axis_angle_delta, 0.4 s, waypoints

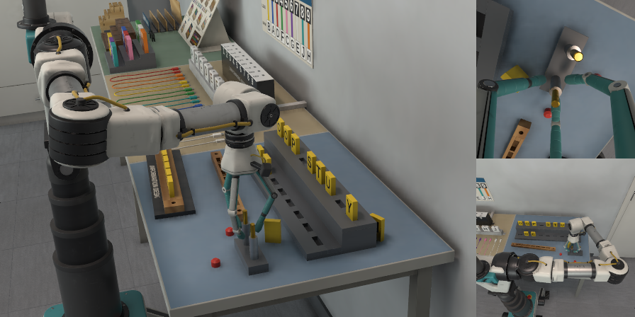R 366 -421 60, 0 0 -100, -99 12 0, 34, tips 0 -23 199, 20 11 199, -20 12 199. Base. Camera 72 -1661 813, 20 89 -42, 97 -25 -6

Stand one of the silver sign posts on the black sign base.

position: 0.0 0.0 -0.1; rotation: 0.11 -0.98 0.14 0.1; gripper: 1.2; thumb: 0.0 1.0 0.0; index: -1.1 -0.6 0.0; middle: 1.1 -0.6 0.0
base: 0.0 0.0 0.0
